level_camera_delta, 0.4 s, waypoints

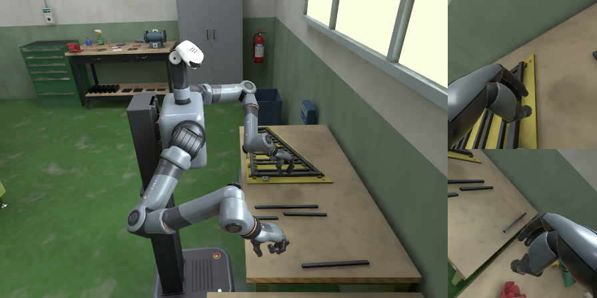R 112 733 623, 5 100 2, 96 -5 26, 41, tips 17 18 124, 26 76 125, 6 76 125, -13 41 66. L 268 831 1173, 8 100 1, -93 8 -35, 19, tips 17 -29 124, 25 -65 125, 6 -65 125, -13 -40 67. Base. Camera 909, -2 51 86, 100 4 0

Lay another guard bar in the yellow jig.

R500500500500500500501t500500499i500501500r500500500 L492500435501587500499t500500500i500501500m500501499r500500500 B500500500
